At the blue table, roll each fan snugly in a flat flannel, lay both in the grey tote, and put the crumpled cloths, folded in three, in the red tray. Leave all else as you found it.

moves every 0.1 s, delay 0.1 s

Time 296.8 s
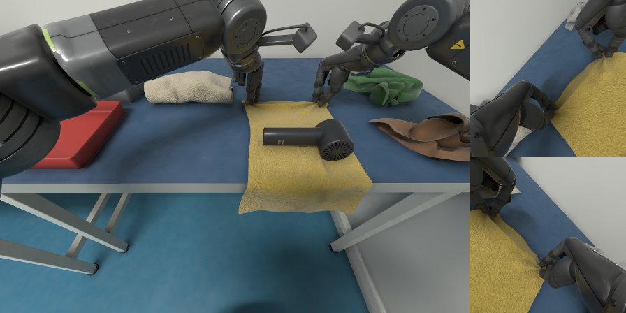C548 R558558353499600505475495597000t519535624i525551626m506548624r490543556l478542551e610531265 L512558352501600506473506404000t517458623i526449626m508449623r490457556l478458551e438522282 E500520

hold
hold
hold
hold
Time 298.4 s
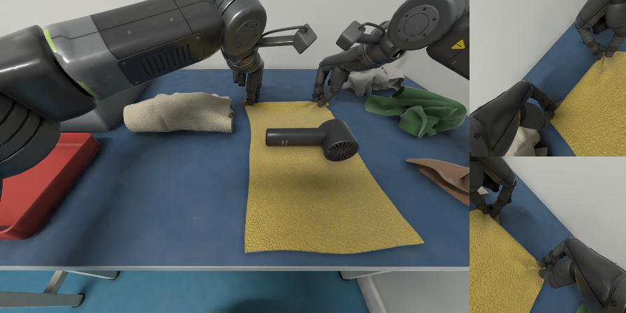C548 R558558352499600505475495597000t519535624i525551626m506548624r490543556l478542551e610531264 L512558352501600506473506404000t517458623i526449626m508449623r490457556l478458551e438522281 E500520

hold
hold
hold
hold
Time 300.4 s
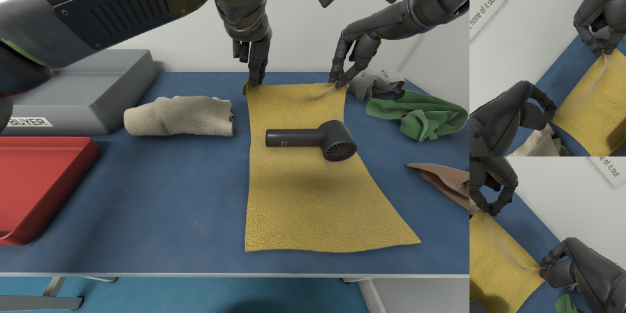C548 R558539343500599514475487596000t519535624i525551626m506548624r490543556l478542551e614525259 L512540343500599513470513405000t517458622i526449626m508449623r490457556l478458551e435513278 E500520

R500487481 L499489482502501500500
R499488480502499500500 L499490481502501500500
R499492479502500500500 L498494481502501500500
R499496478503500500500 L499496481502501500500
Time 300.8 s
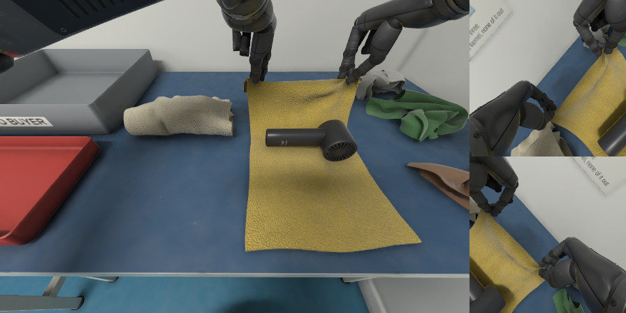C548 R558534336500599516474485595000t519535624i525551626m506548624r490543556l478542551e617524256 L512536337500599516470515406000t517458622i526449626m508449623r490457556l478458551e432510276 E500520

R500498478503499500500 L499498480503501500500
R500498477503499500500 L499499480503502500500
R500498476503499500500 L499500479503502500500
R499499476 L499501479503502501500e493496496
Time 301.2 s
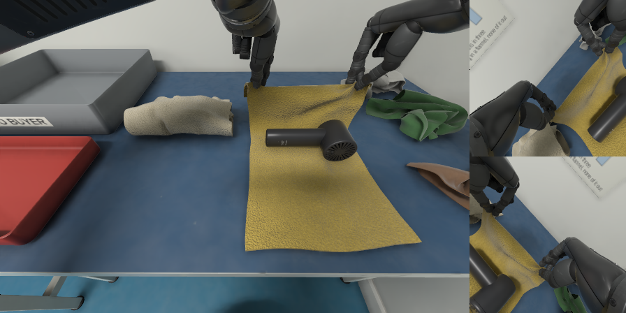C548 R558534328500598520473481594000t519535624i525552626m506548624r490543556l478542551e621525251 L512535330500598520468519407000t517458622i526449626m508449623r490457556l478458551e429509275 E500520

R499499476502499499500 L499502479503502501500
R500499477503499499500e508501487 L499502479503503501500
R500499477 L499502480502503500500
R500499478502500500500 L499502481502503501500
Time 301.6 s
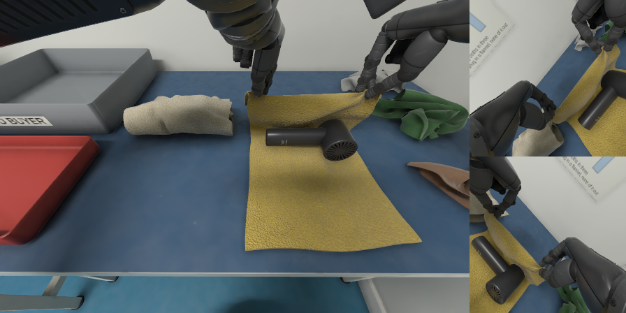C548 R558533319500597524472477593000t519536624i525552626m506548624r490543556l478542551e625526246 L512536322500597524465522409000t517458622i526449626m508449623r490457556l478458551e426507273 E500520

R499500480502499500500 L499503483502502501500
R499502481502499500500 L499505484502503501500
R500505481502499500500 L499507484502503500500
R500507482502499499500 L499509484502503501500
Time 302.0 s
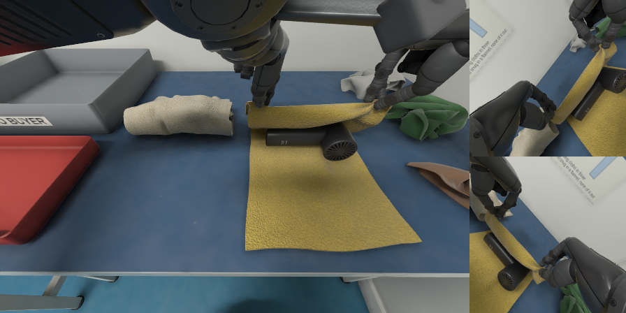C548 R559534312500596527472474592000t519536624i525552626m506548624r490543556l478542551e628527241 L512537316500596527462525411000t517458622i526449626m508449623r490457556l478458551e423507273 E500520

R500509483502498499500 L499511485502502501500
R499510483502498499500 L499512486502502501500e496502500
R499511484 L498513487502502501500e496502500
R499512486501499500500 L498512488501502501500e497502500
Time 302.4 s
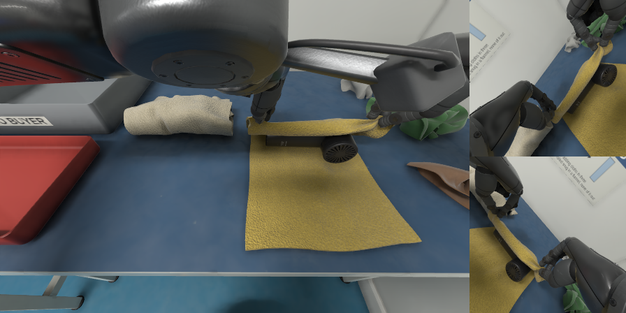C548 R559538306500595530470472591000t519536624i526552626m506548624r490543556l478542551e631530236 L512542310500596529459527413000t517458622i526449626m508449623r490457556l478458551e422508273 E500520

R499511488 L499511490500502500500
R500511490 L499511493500501500500
R500509492 L499509494
R500509492 L499508495
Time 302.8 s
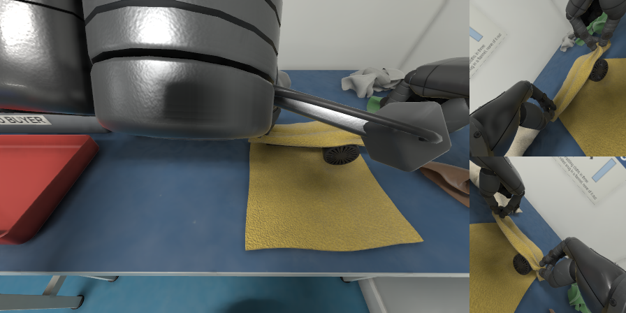C548 R559542301500595531469471590000t519536624i526552626m506548624r490543556l478542551e633532232 L512546306500595531457528414000t517458622i526449626m508449623r490457556l478458551e421508272 E500520

R499510493 L499508495
R499510494 L499508496
R500511495 L498508497
R501511496 L498508498
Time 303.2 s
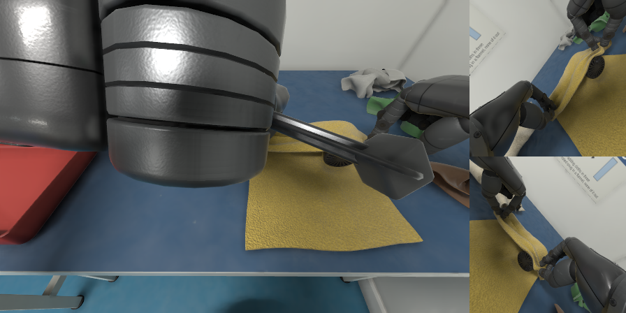C548 R558546299500595531469470590000t519536624i526552626m506548624r490543556l478542551e634534230 L512549305500595531457528414000t517458622i526449626m508449623r490457556l478458551e421509273 E500520

R500511497 L498507499
R500510498 L498505500i491521490
R500509499
hold
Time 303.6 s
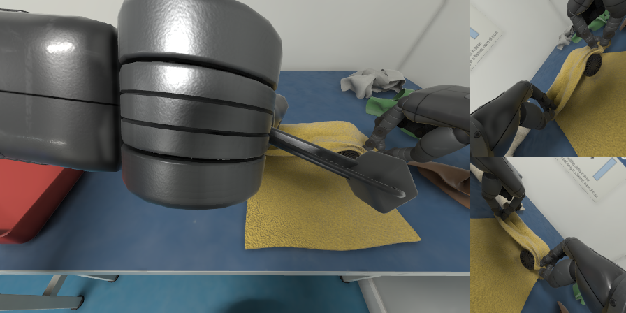C548 R558548298499595532469469590000t519536624i526552626m506548624r490543556l478542551e634536229 L512552305500595531457528414000t517458622i526448626m508449623r490457556l478458551e421511274 E500520

Lt502471485m497512494
L497500500
hold
hold
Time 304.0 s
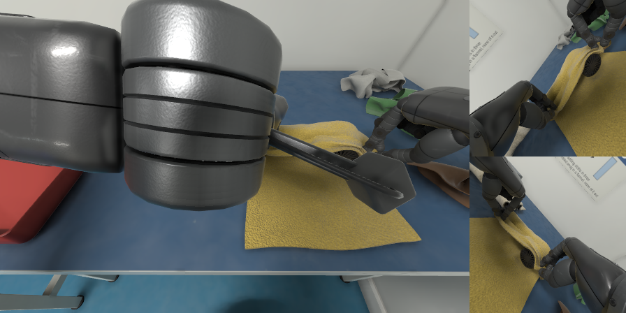C548 R559548298499595532469469590000t519536624i526552626m506548624r490543556l478542551e634536229 L512552305501595531457528414000t517456622i527448626m504454621r490457556l478458551e421511275 E500520

Lt504485491i493515492m501502499
Lt504486492
hold
R499499499 Lt503485491i495511494m500502500
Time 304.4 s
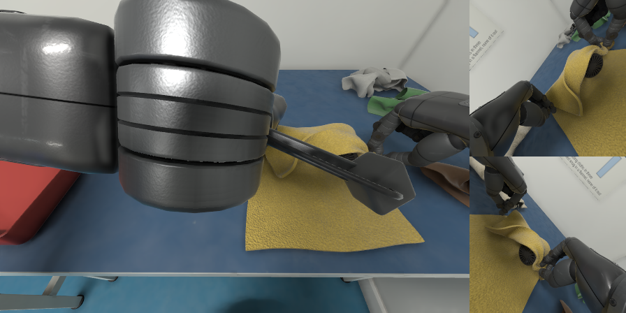C548 R559550297500595530469471591000t519536624i525552626m506548624r490543556l478542551e635536228 L512552304500595531457528414000t516445618i524455624m505459618r490457556l478458551e421511274 E500520

Lt503484491
hold
Lt503488493i497510495m500500501r500499499l500499499
Ri492479490m498486491r499500500 Lt502492495i499508497m499497503r500499498
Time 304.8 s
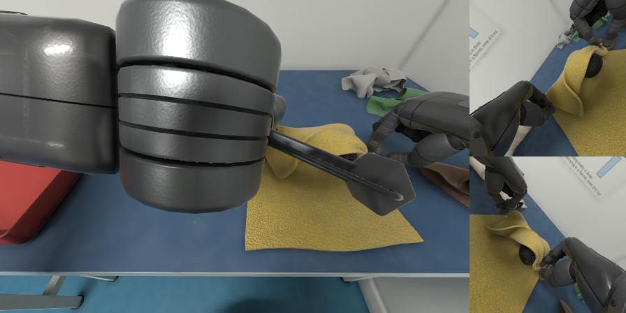C548 R559550297500595531469471590000t519536624i525552626m506548624r490543556l478542551e635536228 L512552304500595531457528414000t514445618i522454624m505460617r490457556l478458551e421511274 E500520

R499497498t499523490i496489495m499496496r499499502l500499501 Lt501503499i502499501m499489506r500501501l500501501
R499495497t497499498i499510500m500515500r500499503l501498505e499496499 L498498499t499524504i504485504m499475509r500501504l501502505
R499494495499499499500t496482500i500524500m500526501r500498508l501497506 L497496499499501500500t498538505i504470503m499466508r500501508l501503506
R500495494498499499500t496477501i499522500m500524501r500499505l501498506 L496494498498501501500t497539506i502473503m498469509r500502506l501502507
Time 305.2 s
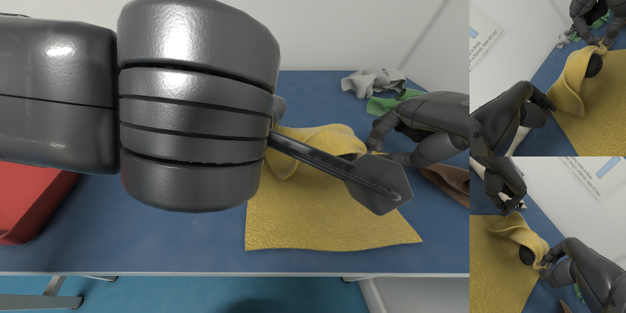C548 R559549297500595530469471591005t518536623i525557626m506556624r490542558l478540554e634536229 L511553305500595531457527414000t516447616i525449626m505456618r490457558l478459553e421511274 E500520

R500497493497498499500t497479501i498523498m500519501 L497495497498502501500i501481500m500475504r500501504
R500497494497498499500t499492500i497516497m500508500r500500502 L497495497498502501500t500511501i498492498m501491500r500500502
R500497493497497498500i497511497m500503500r500500502l500500502 L498494496497502501500t501503501i498497498r500500502l500500501
R499497493496497498500i500502500r500500502 L498493495497503501500m502498500
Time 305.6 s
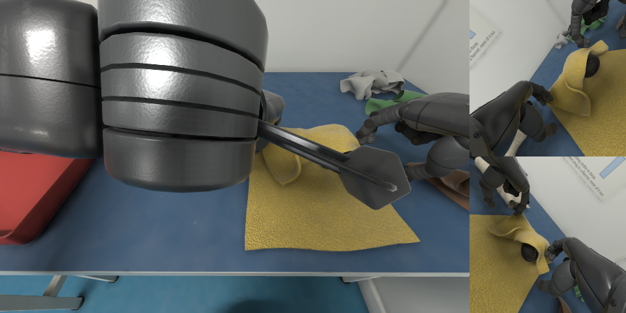C548 R559549295501596527466475591052t515514624i523583624m506579625r490541564l479539558e635535228 L511551304499596528454524415047t513485623i526423627m504423626r490458564l479461559e420511273 E500520

R499496492496496498500i501495501r500500502 L499492493497504501500m501499500
R499496492496495499500i502493502 L499492491496506501500i499500500r500501501
R499496492496494499500 L499492489496508501500t501500500
R500497492495493498500 L499492487495509502500t501500501i499500499m501500499r500501501
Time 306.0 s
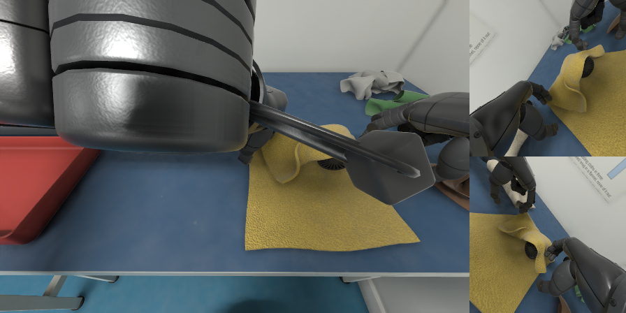C548 R559548292501598522460480590050t515515624i523580625m506579625r490541566l478539560e635535228 L510549301499597523449519416049t514485624i525422626m505421626r490459565l478461559e419510273 E500520

R499497491495492498500 L499493486495510502500i499500499
R499497490495491498500 L500493485495510502500
R499497489495491499500 L500495484495510502500
R499497489495490499500 L499496484495510501500
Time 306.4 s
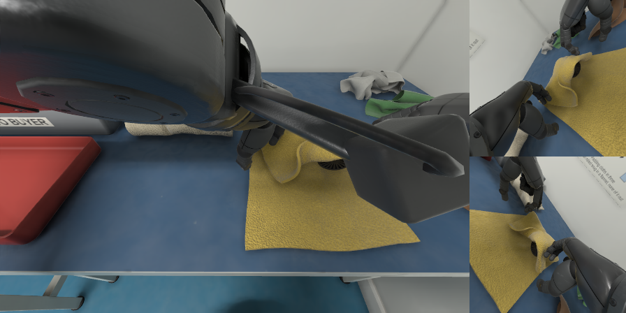C548 R559547289501599516450487586049t515515624i524579625m506579625r490541566l478539560e635535228 L511547296499599517438513423049t514485624i524422625m506422625r490460566l478461559e417511272 E500520

R499498489495490499500 L499498483495510501500
R498499489495490499500 L500499483495510501500e497503500
R497499488494490499500 L501500481494510501500e498502500
R496500487494490499500 L501500480494510501500
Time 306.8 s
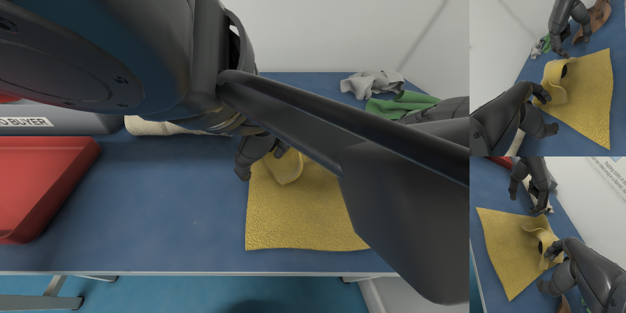C548 R559547284501600509439493579049t515515624i524579625m506579625r490541566l478539560e635535227 L511546289499599511428507431049t514485625i524422625m506422625r490460566l478461559e415512272 E500520

R495500486494489499500 L501500479494510500500
R495500486495489499500 L502501479494510500500
R495500487495490500500 L502502481495509500500
R496500490496493500500 L501502485496507500500
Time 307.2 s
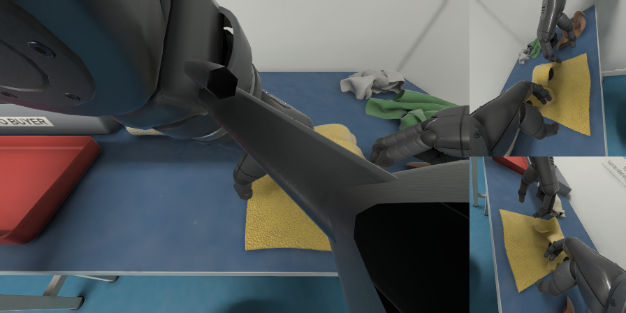C548 R558547279501600502429499570049t515515624i524579625m506579625r490541566l478539560e635535228 L512547282499600503419501441048t514485625i524422625m506422625r490460566l478461559e414513272 E500520

R497499494498496500500 L500501491498504500500
hold
R499499499
hold
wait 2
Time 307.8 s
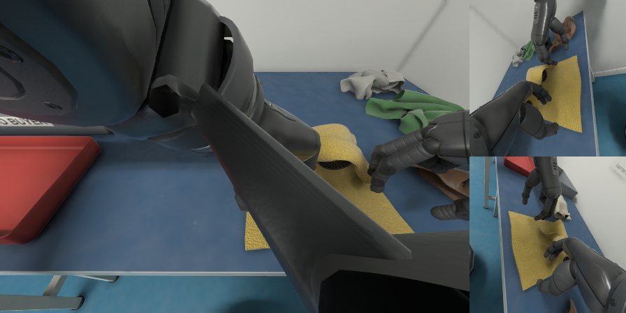C548 R557548277501600500425501566049t515515624i524579625m506579625r490541566l478539560e635535228 L512547279499600500416500445048t514485625i524422625m506422625r490460566l478461559e414514273 E500520

R498492503500503500500e497494504
R497484507500506500500e495490510
R495476514500510500500e492484516
R493474519500512501500
R492479523501514501500
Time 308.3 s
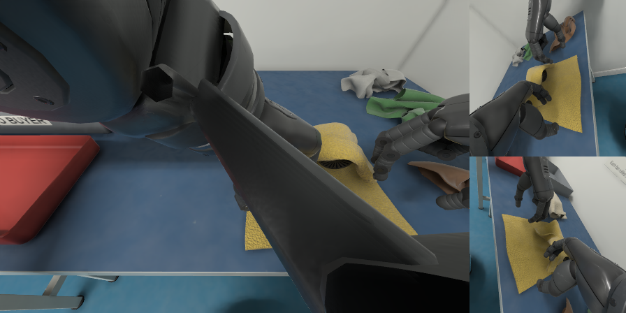C548 R556543280501600499430501571049t515515624i524579625m506579625r490541566l479539560e633531231 L512547278499600500416500445048t514485625i524422625m506422625r490460566l478461559e414514273 E500520

R492487526501514500500
R491495532500515500500
R490499536500515500500
R491504535501513500500
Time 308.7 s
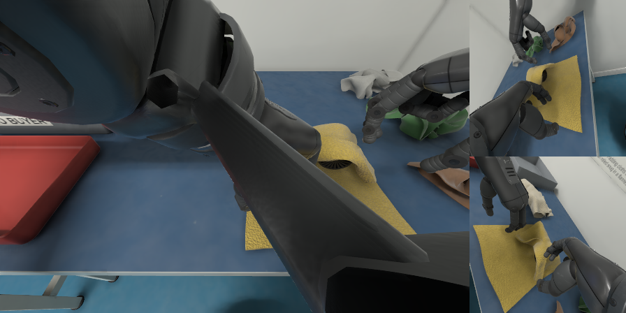C548 R553537290500600499445500583049t515515624i524579625m506579625r490541566l479539560e628526239 L512547278499600500416500445048t514485625i524422625m506422625r490460566l478461559e414514273 E500520

R493506528501510499500e489494516
R496510517501506499500
R498512507
R499510501
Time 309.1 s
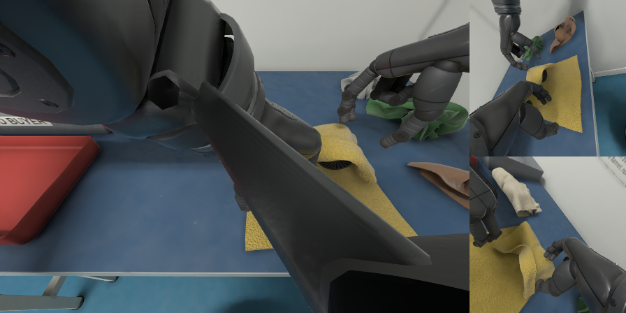C548 R551540302500600499457501590049t515515624i524579625m506579625r490541566l479539560e624524245 L512547278499600500416500445048t514485625i524422625m506422625r490460566l478461559e415514273 E500520

hold
hold
R499498499
hold
hold
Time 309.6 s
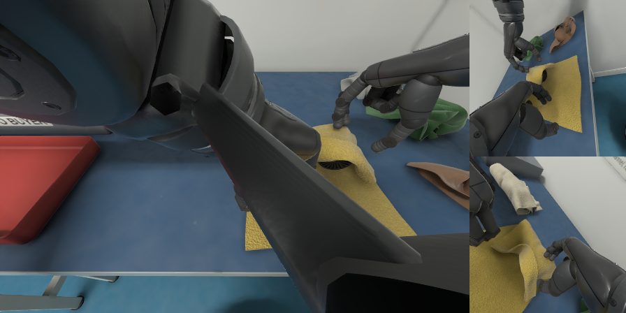C548 R551543302501600500457500590049t515515624i524579625m506579625r490541566l479539560e625525245 L512547278499600500416500445048t514485625i524422625m506422625r490460566l478461559e415514273 E500520

R499500499
R499501499
R499502499
hold
R499501499
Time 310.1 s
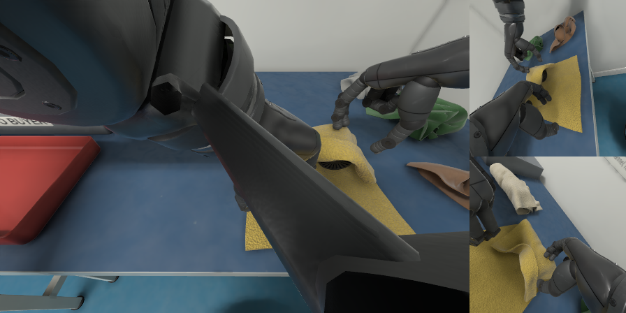C548 R551543302500600500457500590049t515515624i524579625m506579625r490541566l479539560e625525245 L512547278499600500416500445048t514485625i524422625m506422625r490460566l478461559e415514273 E500520

R499501499
R499502499
R500502499
R500502499
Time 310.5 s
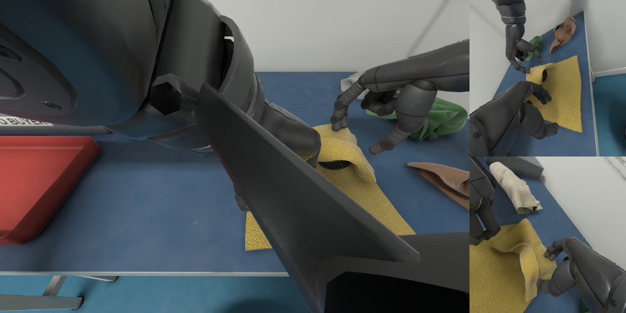C548 R551544302500600500457500590049t515515624i524579625m506579625r490541566l479539560e625526245 L512547278499600500416500445048t514485625i524422625m506422625r490460566l478461559e415514273 E500520

R499502499
hold
R499498499
hold
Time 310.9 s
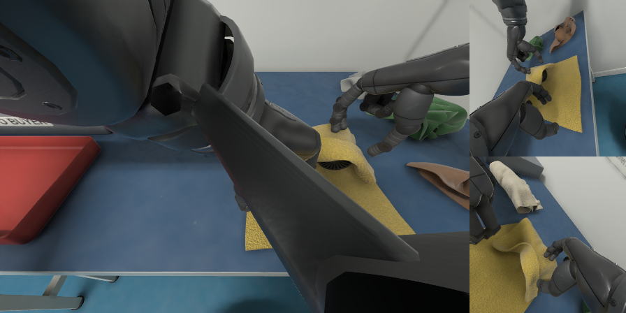C548 R551545302500600500457500590049t515515624i524579625m506579625r490541566l479539560e625526245 L512547278499600500416500445048t514485625i524422625m506422625r490460566l478461559e415514273 E500520

hold
Rm500499501
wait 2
R498499496m501500500
R498499493500500501500
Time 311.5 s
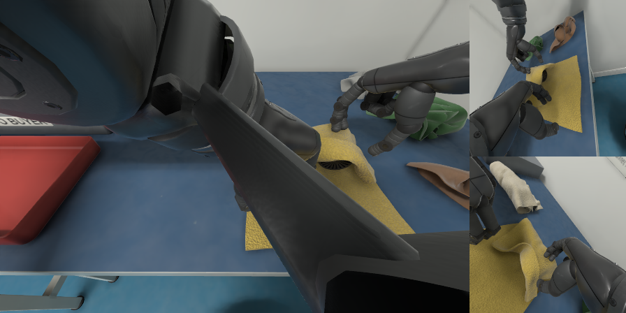C548 R551545302500600500457500590049t515515624i524579625m506578626r490541566l479539560e625526245 L512547278499600500416500445048t514485625i524422625m506422625r490460566l478461559e415514273 E500520

R497498488
R496498484
R496498482
R496499482
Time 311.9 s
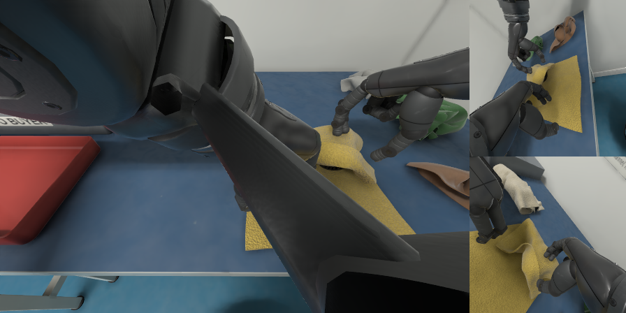C548 R550544299499600500457500590049t515515624i524579625m507579626r490541566l479539560e626526244 L512547278499600500416500445048t514485625i524422625m506422625r490460566l478461559e415514273 E500520

R496499483
R496499483m499499499
R496498482
R496499482
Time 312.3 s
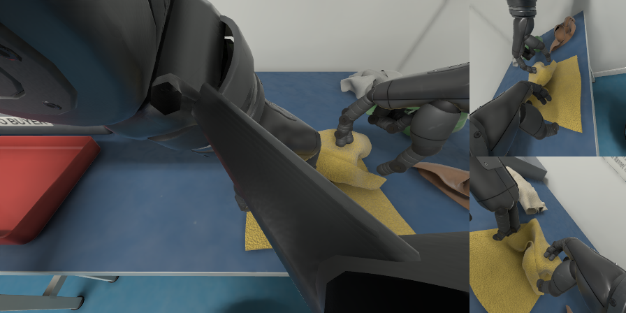C548 R549545292500600500457500590049t515515624i524579625m507579625r490541566l479539560e627526242 L512547278499600500416500445048t514485625i524422625m506422625r490460566l478461559e415514273 E500520

R496500482
R497502482
R497503483499499500500m500501501
R498505484499498500500i500499500
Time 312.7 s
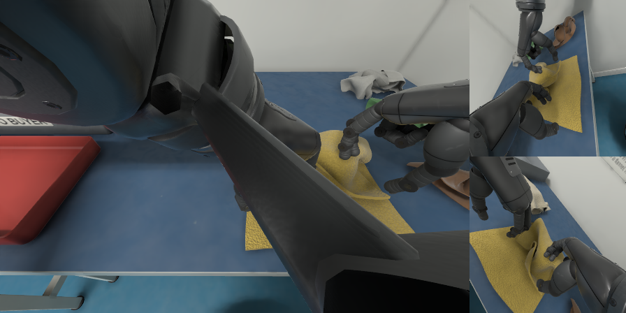C548 R548545286500600500457500590049t515515624i524579625m506578625r490541566l479539560e628526240 L512547278499600500416500445048t514485625i524422625m506422625r490460566l478461559e415514273 E500520

R499508487500498500500
R500511489500498500500
R500513492500497500500e504505492
R501515495500497500500
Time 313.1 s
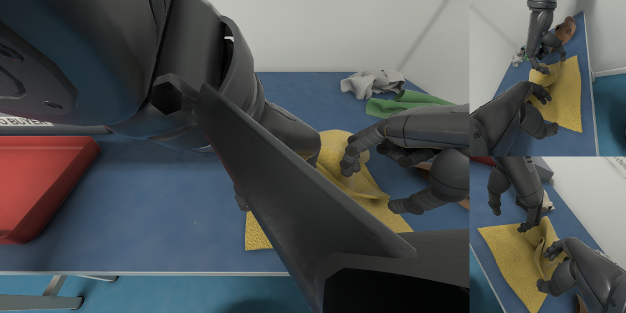C548 R548548281499600500455500589049t515515624i524578626m506579626r490541566l479539560e630528238 L512547279499600500416500445048t514485625i524422625m506422625r490460566l478461559e415514273 E500520

R501515499500497500500
R501515502500497500500
R501511505500497500500
R501508505m500500499
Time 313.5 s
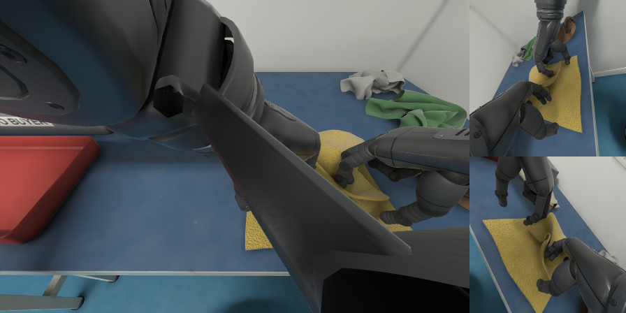C548 R548554280499600500452500587049t515515624i524578626m506578626r490541566l479539560e631531235 L512547279499600500416500445048t514485625i524422625m506422625r490460566l478461559e414514273 E500520

R500505503
R500504502499500499500
hold
hold
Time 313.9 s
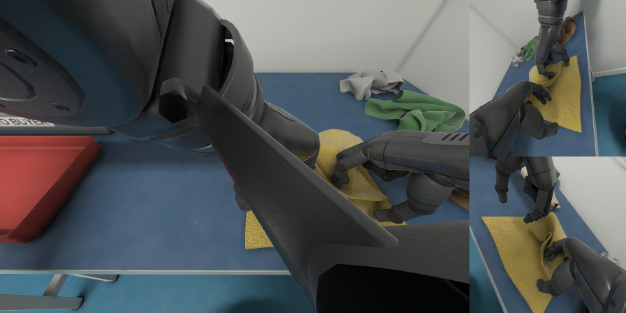C548 R548556282499600502450498586048t515515624i524578626m507578625r490541566l479539560e632532235 L512548279499600500416500445048t514485625i524422625m506422625r490460566l478461559e415515274 E500520

hold
R500501496497501499500m499501501 L500500498
R500501492496501499500 L500501497
R501501486 L501502495
